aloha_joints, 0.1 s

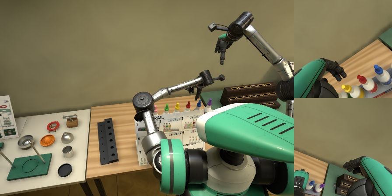R joints 136 17 -78 64 -94 106 -129, 496 -57 606, 0 0 -100, 100 -9 0, 96, tips 15 -12 123, 21 106 124, 4 106 125, -13 107 122, -28 104 102. L joints 104 23 -80 96 62 -99 81, 526 18 334, 0 0 -100, -97 -24 0, 50, tips 15 -15 124, 24 -80 125, 6 -80 125, -10 -39 64, -21 -39 59. Torso joints 284. Base. Camera -322 283 1049, 75 1 -66, 1 -100 0
[1.813, 0.399, -1.399, 1.677, 1.086, -1.731, 1.421, 0.52, 0.015, -0.015, 0.124, 0.024, -0.080, 0.125, 0.006, -0.080, 0.125, -0.010, -0.039, 0.064, -0.021, -0.039, 0.059, 2.375, 0.296, -1.370, 1.122, -1.636, 1.846, -2.252, 1.00, 0.015, -0.012, 0.123, 0.021, 0.106, 0.124, 0.004, 0.106, 0.125, -0.013, 0.107, 0.122, -0.028, 0.104, 0.102, 0.284, 0.000, 0.000, 0.000]

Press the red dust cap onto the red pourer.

[1.818, 0.406, -1.389, 1.693, 1.094, -1.737, 1.413, 0.73, 0.015, -0.005, 0.124, 0.024, -0.089, 0.125, 0.006, -0.089, 0.125, -0.010, -0.040, 0.066, -0.021, -0.039, 0.059, 2.375, 0.296, -1.370, 1.122, -1.636, 1.846, -2.252, 1.00, 0.015, -0.012, 0.123, 0.021, 0.106, 0.124, 0.004, 0.106, 0.125, -0.013, 0.107, 0.122, -0.028, 0.104, 0.102, 0.284, 0.000, 0.000, 0.000]
